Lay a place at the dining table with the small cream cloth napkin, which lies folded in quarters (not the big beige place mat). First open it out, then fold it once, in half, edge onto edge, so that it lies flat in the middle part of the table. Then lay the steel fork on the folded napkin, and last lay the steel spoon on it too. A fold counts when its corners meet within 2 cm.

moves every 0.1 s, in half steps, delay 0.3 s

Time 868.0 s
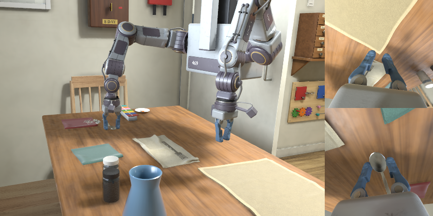C515 R451607566500600500408500461034e459510606 L548588486500600500422500438016e564474496

R602504414
R603504411
R603504411
R601504412
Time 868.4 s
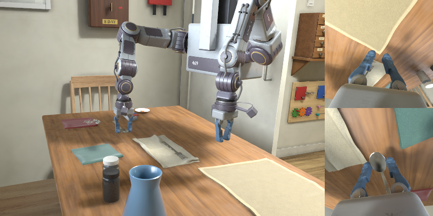C515 R466607552500600500408500461034e464511594 L548588486500600500422500438016e564474496

R602504414
R602504414
R604504413
R602504414
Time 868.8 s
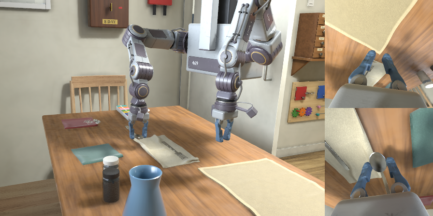C515 R482608538500600500408500461034e472514580 L548588486500600500422500438016e564474496

R597504419
R582502432
R566502447
R540500465
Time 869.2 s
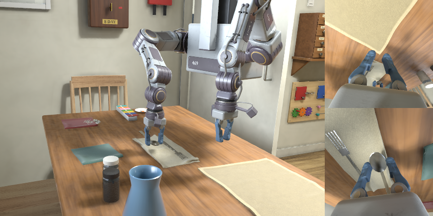C515 R498609524500600500408500461034e486518568 L548588486500600500422500438016e564474496

hold
hold
hold
hold
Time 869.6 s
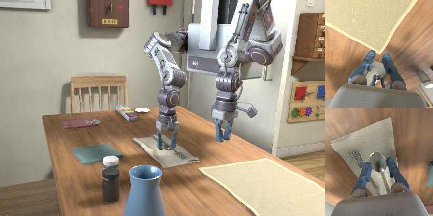C515 R506609517500600500408500461034e495521563 L549588486500600500422500438016e564474496

R500510500
R500522500
R500530500e506532500
R500534500e506540500
R499532498e507542504
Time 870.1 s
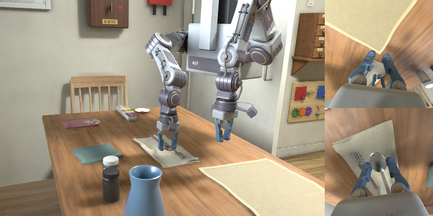C515 R506610517500600500408500461034e495522563 L548588486500600500422500438016e564474496

R500530500e507542504
R500522500
hold
hold
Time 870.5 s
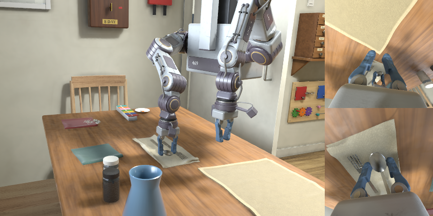C515 R506615517500600500408500461034e497528563 L548588486500600500422500438016e564474496

hold
hold
R500500500500500500513
hold
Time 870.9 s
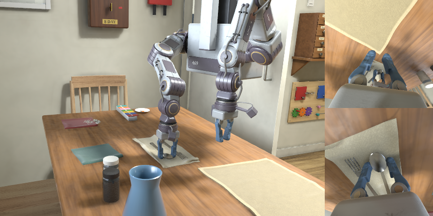C515 R506617517500600500408500461034e497530564 L548588486500600500422500438016e564474496

hold
hold
hold
hold
hold
